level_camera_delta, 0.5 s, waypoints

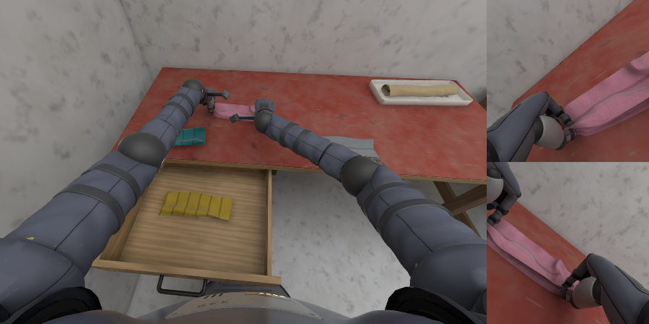R 66 557 636, 3 91 42, 6 -42 91, 0, tips 14 39 125, 16 52 126, 7 45 63, -10 43 56, -22 41 51. L -135 559 681, 1 99 12, -9 12 -99, 0, tips 15 -35 125, 17 -52 126, 6 -44 69, -10 -40 61, -21 -39 55. Base. Head 0 54. Camera 1376, 0 81 58, 100 0 0

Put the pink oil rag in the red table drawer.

R500495502497500500500t504528487i506473487m500500500r500500500l501499500 L498496496502500500500t503472488i504526487m500500495r500499496l500499497 B500500500 E499500
